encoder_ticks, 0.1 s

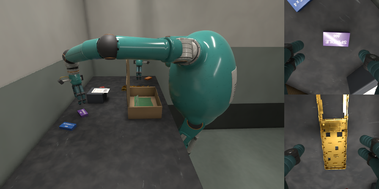R joints 89 39 -75 94 -94 86 132, 456 -51 120, 1 -1 -100, -53 85 -1, 90, tips 0 -54 146, 12 53 146, -12 52 147. L joints 82 78 -85 70 -77 76 -11, 506 489 120, 0 0 -100, 95 -32 0, 90, tips 0 54 146, 12 -52 147, -12 -53 147. Torso joints 482. Base. Camera -216 927 495, 50 -76 -42, -83 -55 1
3062,2491,1194,3123,984,3027,3550,90,0,-54,146,12,53,146,-12,52,147,2981,2939,1076,2846,1176,2910,1924,90,0,54,146,12,-52,147,-12,-53,147,482,0,0,2048

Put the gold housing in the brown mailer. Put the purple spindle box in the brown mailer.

3023,2457,1167,3079,940,2986,3534,90,0,-54,146,12,53,147,-12,53,147,2937,2892,1072,2816,1165,2860,1934,90,0,54,146,12,-53,147,-12,-53,147,481,0,0,2048
